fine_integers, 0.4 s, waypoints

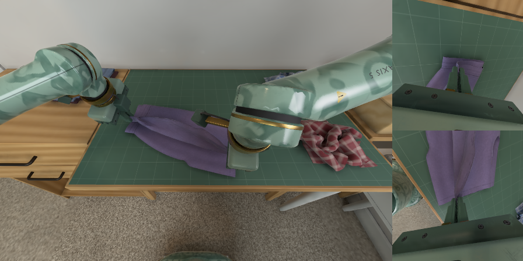R 414 -91 871, 33 -5 -94, 93 -15 33, 3. L 544 216 854, 32 -6 -95, 93 -15 33, 4. Base. Head 0 52. Camera 224 0 1190, 62 0 -78, 0 -100 0
41436,-9149,87129,21802,18678,3224,270,54434,21550,85403,21861,18600,3088,382,0,0,0,17,9006

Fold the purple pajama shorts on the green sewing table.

40780,-9009,86442,21777,18657,3246,36,54252,21553,85179,21815,18565,3148,52,24,0,0,17,9019
